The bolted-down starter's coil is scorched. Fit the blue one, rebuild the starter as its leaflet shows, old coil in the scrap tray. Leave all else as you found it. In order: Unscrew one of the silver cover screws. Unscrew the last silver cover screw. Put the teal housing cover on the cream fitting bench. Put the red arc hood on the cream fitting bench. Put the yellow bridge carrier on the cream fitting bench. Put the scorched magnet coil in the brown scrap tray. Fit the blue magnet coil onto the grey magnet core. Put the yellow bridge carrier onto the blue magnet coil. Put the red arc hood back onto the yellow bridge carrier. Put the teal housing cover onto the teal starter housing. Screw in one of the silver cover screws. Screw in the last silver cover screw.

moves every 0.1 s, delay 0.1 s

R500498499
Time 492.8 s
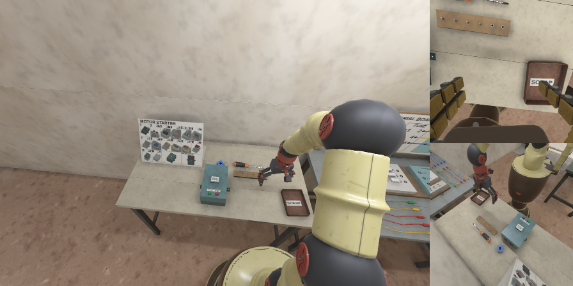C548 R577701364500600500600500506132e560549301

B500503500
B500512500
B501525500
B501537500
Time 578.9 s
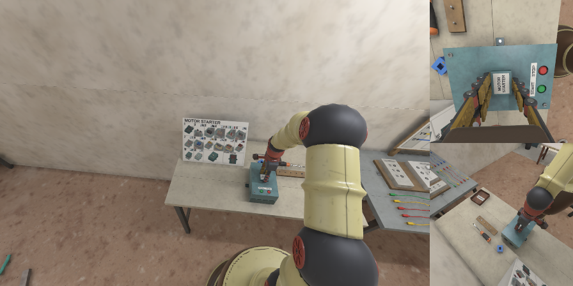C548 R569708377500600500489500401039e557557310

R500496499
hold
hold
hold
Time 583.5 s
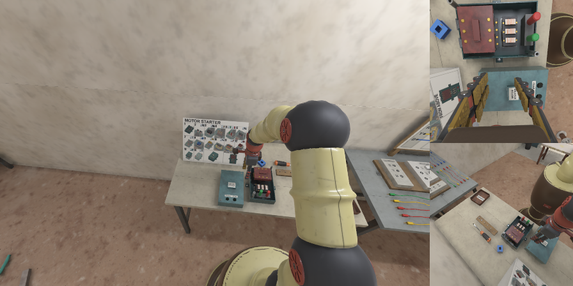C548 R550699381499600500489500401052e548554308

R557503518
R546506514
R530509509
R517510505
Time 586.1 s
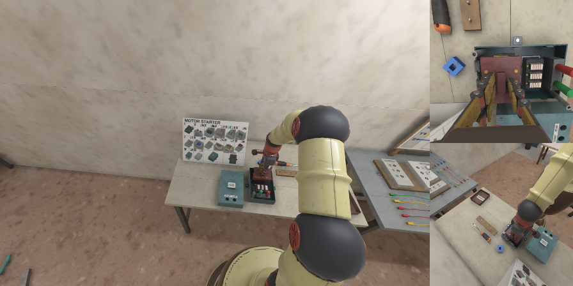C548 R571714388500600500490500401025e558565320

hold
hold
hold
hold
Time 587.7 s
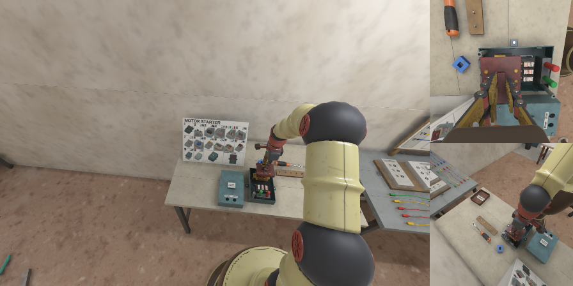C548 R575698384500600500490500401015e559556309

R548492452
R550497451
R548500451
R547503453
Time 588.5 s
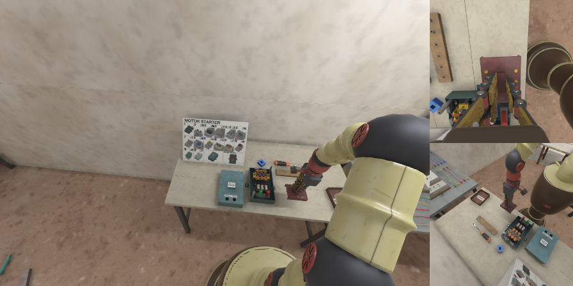C548 R609708352498600500490500401015e576555298

R501555497
R499544499
R498529499
R498519498
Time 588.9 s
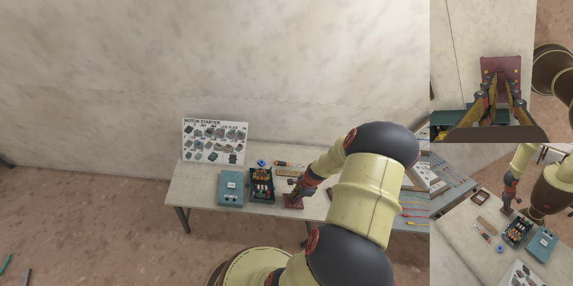C548 R609727350499600500490500401015e582566306

R499510499
R499507499
hold
hold
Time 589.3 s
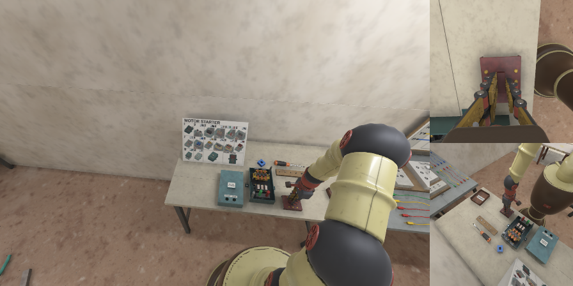C548 R609731350499600500490500401015e583569309

hold
R499501499500500500513
hold
hold
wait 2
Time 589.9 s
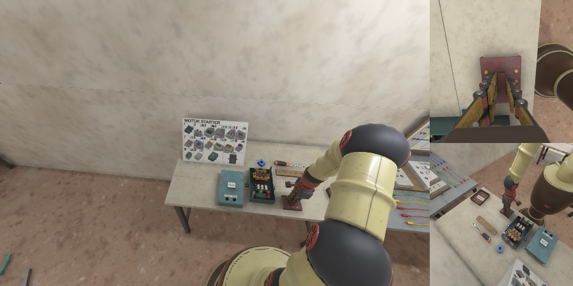C548 R609731351500600500490500401023e583569309

R499500499
hold
hold
R499494499500500500540
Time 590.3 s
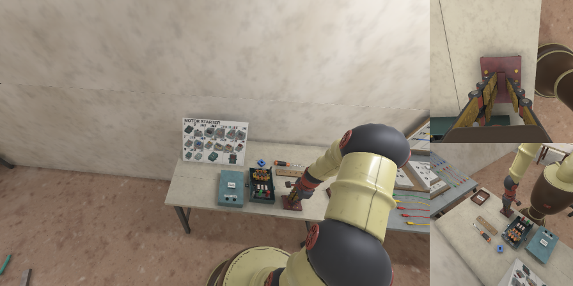C548 R609731351500600500490500401027e583569309

R499485499500500500540
R499468499500500500540
R498453500500496500540
R491442507500480500540
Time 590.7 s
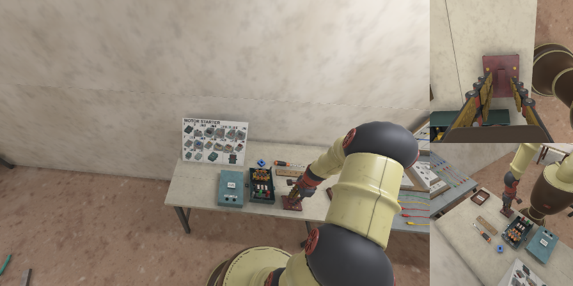C548 R609720350500600500491500400043e579561303

R482441516500463500540
R468457530500453500540
R457477542500451500540
R450492549499451501538
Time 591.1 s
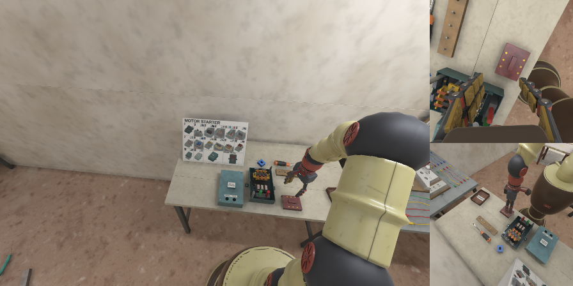C548 R598703362500600501548501412079e569553301

R449497551499451501500
R448500549500451501500
R450503546501453501500
R460513535501460501500
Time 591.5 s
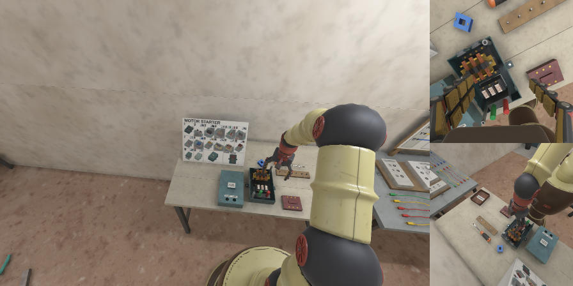C548 R578703382500600499593499462108e560558311

R474522524501470501500
R488525511501483501500
R496519504
R500512500
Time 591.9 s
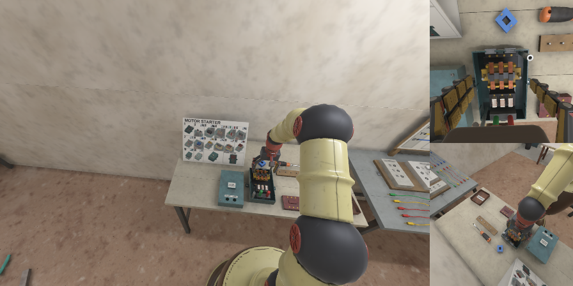C548 R571712388500600499599500490108e558564318

R500507499
hold
R499500499
hold
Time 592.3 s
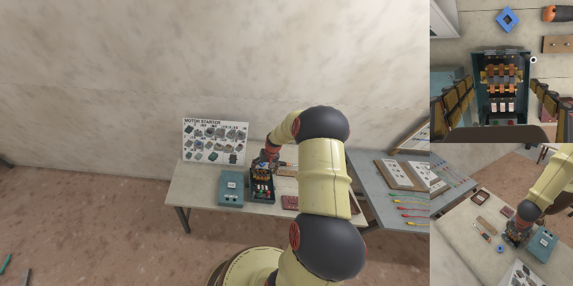C548 R571714388500600500599500489108e558566320

hold
R500504498
R501510498
R501517498
R500521499
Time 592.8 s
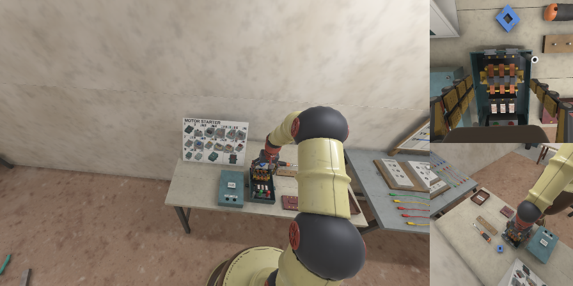C548 R571717388500600500599500489108e559568322

R499519499
R500513500
R500507499
R500505498
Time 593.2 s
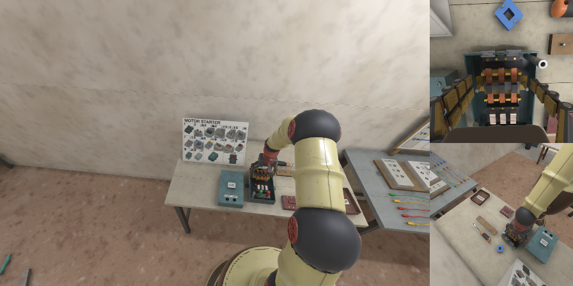C548 R571725388500600500599500489108e559572324

hold
hold
hold
hold
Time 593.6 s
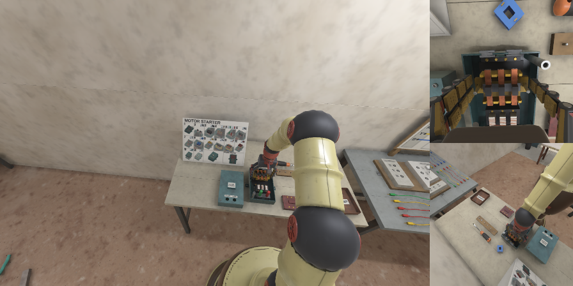C548 R571726388500600500599500489108e559573325

R500499499500500500477
hold
hold
R500498499
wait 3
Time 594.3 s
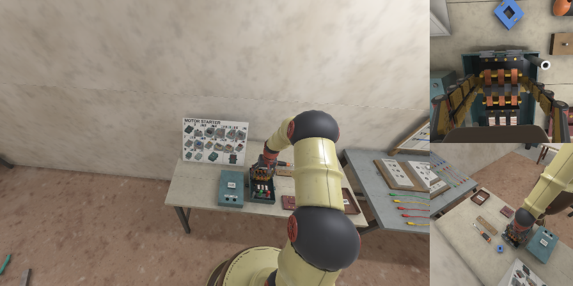C548 R571726388500600500599500489098e559573325

hold
hold
hold
hold
hold
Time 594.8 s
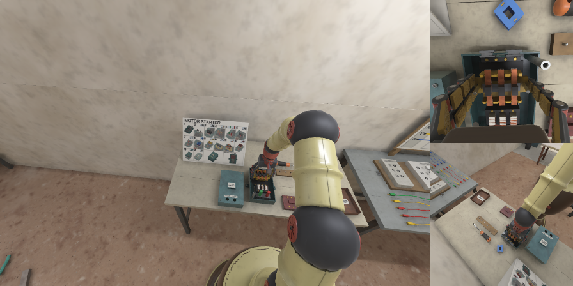C548 R571726388500600500599500489097e560573325

R500493499
R500486499
R500479499
R500474499
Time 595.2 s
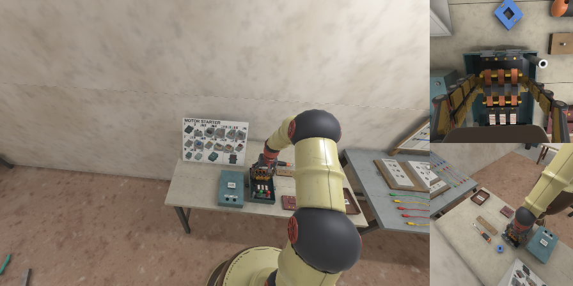C548 R571722388500600500599500489097e559570323

R500469499
R502465499
R515462495
R531463491
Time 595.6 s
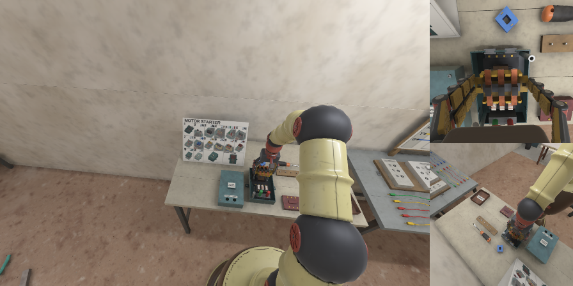C548 R573709387500600500599500489097e559562316

R548475486
R560489483
R566499481
R565502482
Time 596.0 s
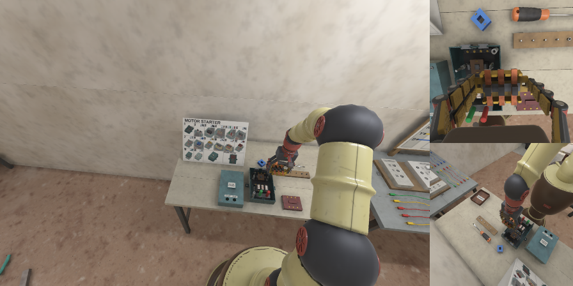C548 R595703381499600500599501489097e569560311

R558515483
R548531485
R529550490
R512558496
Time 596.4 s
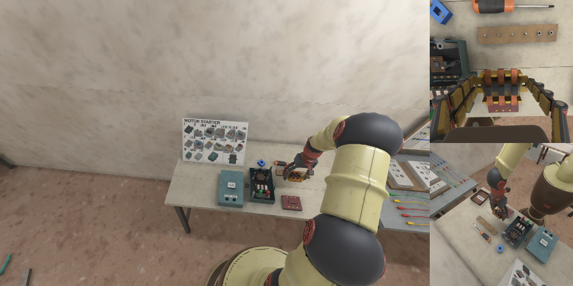C548 R615715376499600500599501489097e581568314

R501554498
R498543499501500499500
R498529499
R498518499
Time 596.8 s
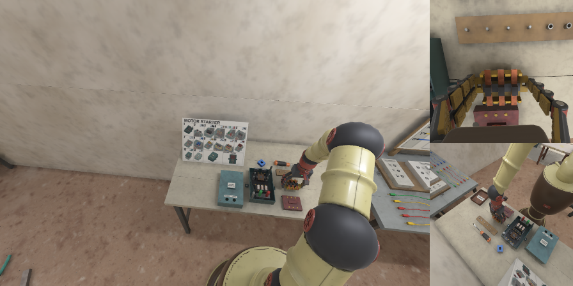C548 R615735375499600500599500489097e586580321

R498509499
R498506499
hold
hold
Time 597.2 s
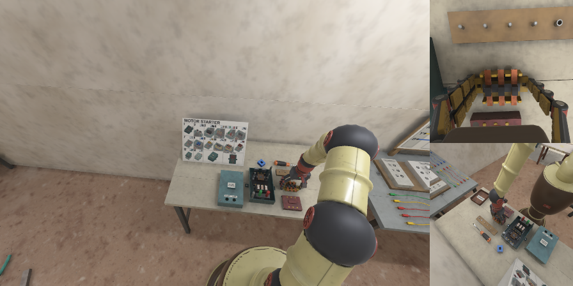C548 R615738375500600500599500489097e586582322

hold
R499500499500500501513
hold
hold
R499500499500500500500
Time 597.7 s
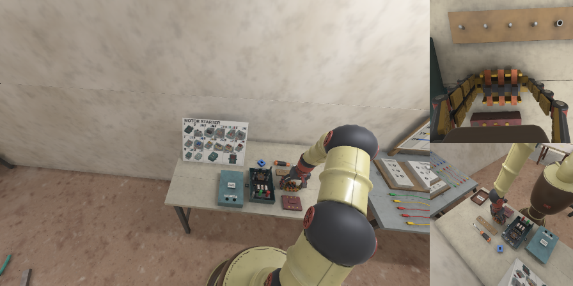C548 R615738376500600500599500489097e586582323

hold
R499500499
hold
hold
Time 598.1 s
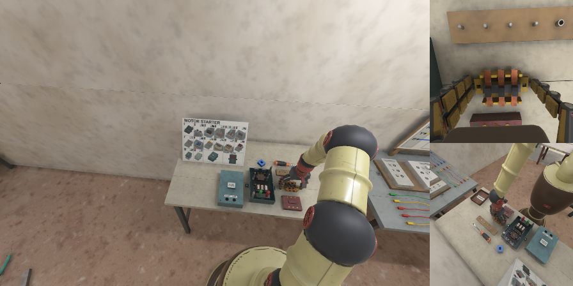C548 R615738375500600500599500489110e586583322

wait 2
R499492499
R500484499
R500469500
R499456499500502500500
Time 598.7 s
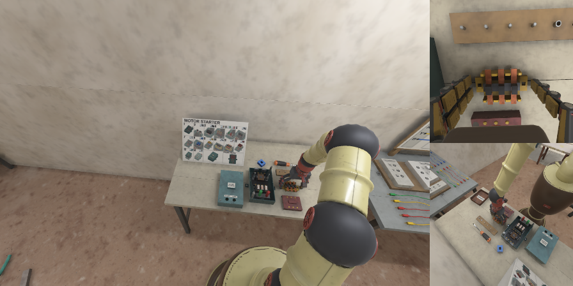C548 R615735375500600500599500489110e585578320

R498442500500510500500
R494437500500522500500
R480442504499535500500
R464453508499544501500
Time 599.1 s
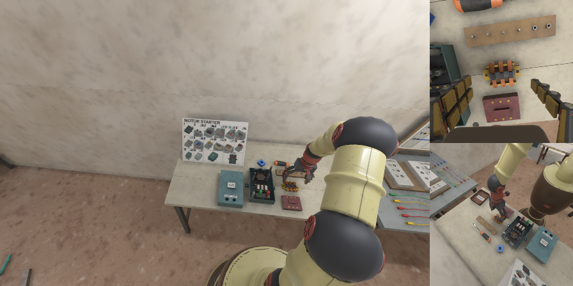C548 R614712376500600501595500469110e578564311

R450471514499549500500
R442487516499550500500
R438497516499550501500
R440499516500548501500
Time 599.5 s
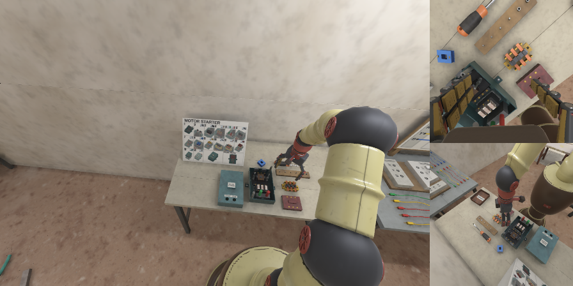C548 R594702382501600500553500416110e566559311

R448500513500541501500
R458503509500533501500
R472504506500523501500
R483505503501515501500
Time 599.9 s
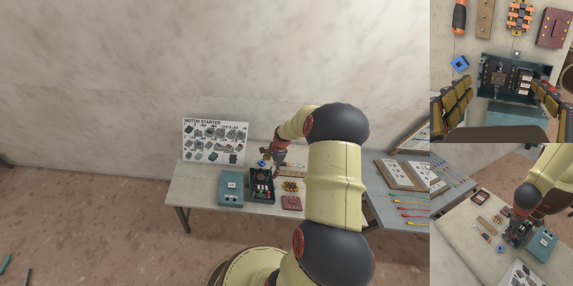C548 R574703387500600500501500400110e559560314

R492505502501509501500
R496505500500505501500
hold
hold
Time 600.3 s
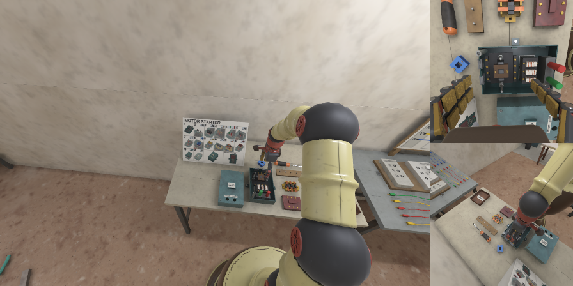C548 R571706388500600500489500401110e558561316

R500498499501500500500
hold
hold
R500504499500500500460
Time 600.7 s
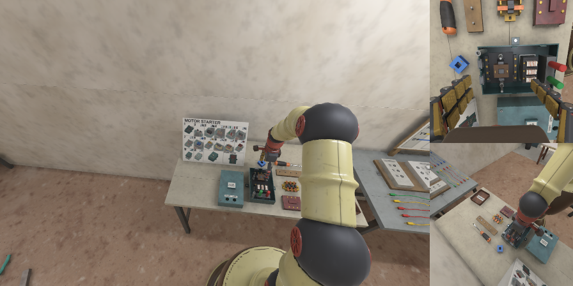C548 R571706388500600500489500401110e558561315

R500510499500500500460
R500515499500500500460
R500516500
R500517499500500500460
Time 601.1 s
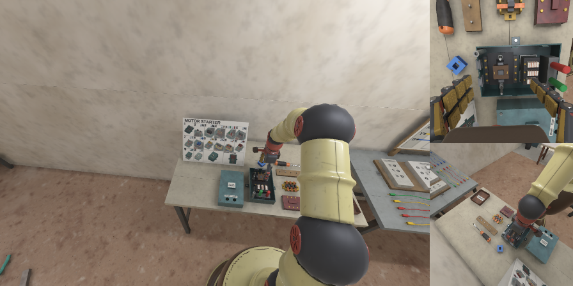C548 R571711388500600500489500401103e558564318

R500518498500500500460
R500518499500500500463
R500518499
R500518499
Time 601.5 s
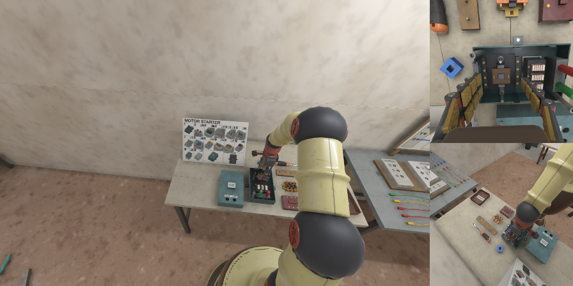C548 R571719388499600499489499401068e559569323

R500517499
R500516499
R500513499
R499510499
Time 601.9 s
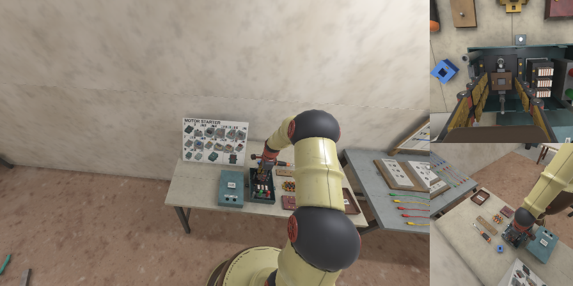C548 R571726388499600499489499401054e560574326

R499506499
hold
hold
hold
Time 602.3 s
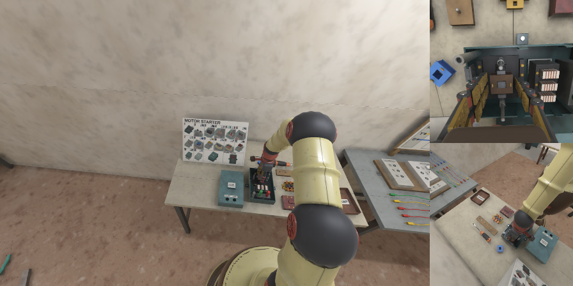C548 R571729388499600500489500401054e560575326

R500499499501500500476
hold
hold
hold
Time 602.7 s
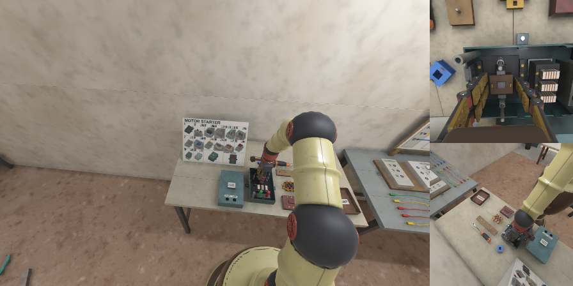C548 R571729388499600500489500401053e560575326

R500498499
hold
hold
hold
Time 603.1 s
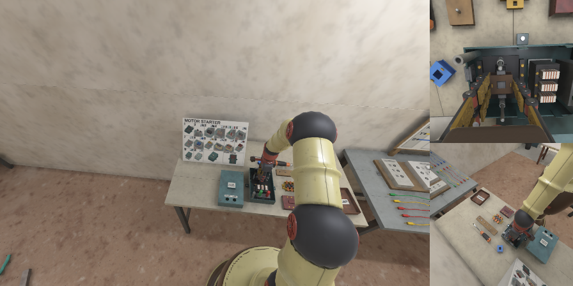C548 R571729388499600500489500401041e560575326

hold
hold
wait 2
R500492499
R500486499
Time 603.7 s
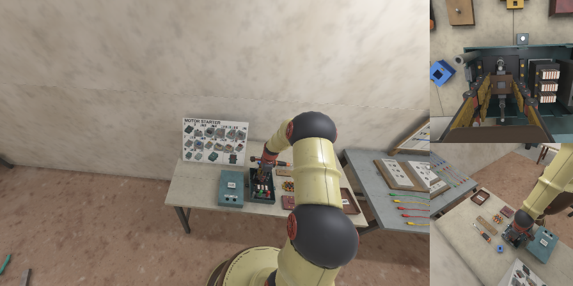C548 R571729388499600500489500401041e560574326

R500479499
R500476498
R500466499
R502455499
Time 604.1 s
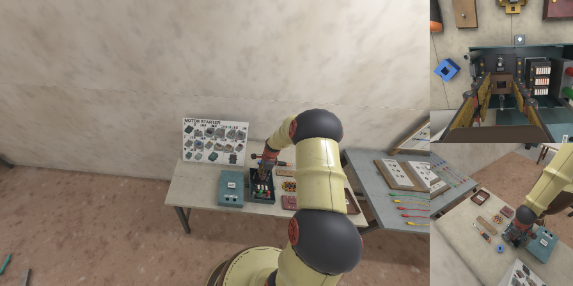C548 R571719388500600501489501401041e559568321

R511448496
R523450492
R542466487499499500500
R558484482
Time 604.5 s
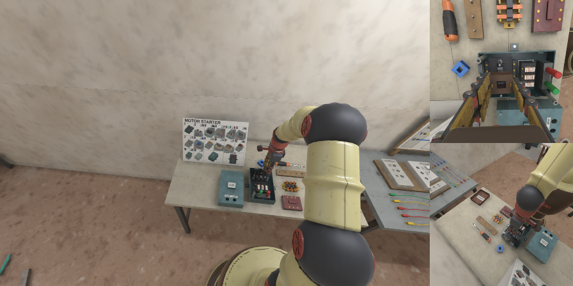C548 R580700386500600501490501401041e562558312

R567497479499499500500
R568499480
R568499480500499499500
R566498479
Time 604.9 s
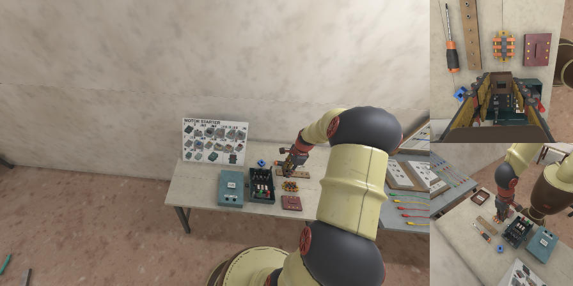C548 R607700377499600501491500400041e574559308

R566498479500498498500
R566498479
R566499479
R567498480500499499500
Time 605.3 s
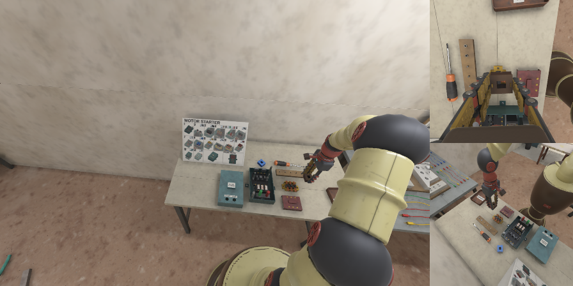C548 R634700369499600501492501400041e587561305

R567498480
R567498480500499499500
R566499479500499499500
R565502480500498499500
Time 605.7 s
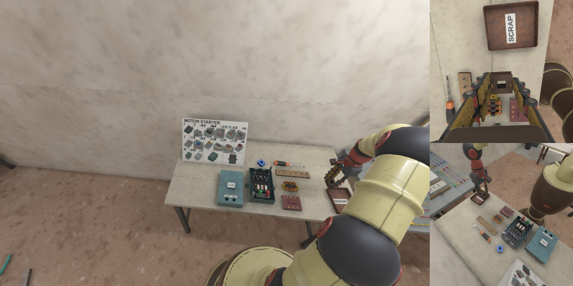C548 R661701361499600501494501400041e601567302

R559515481
R549530484
R531540490500499498500
R515538496500499498500
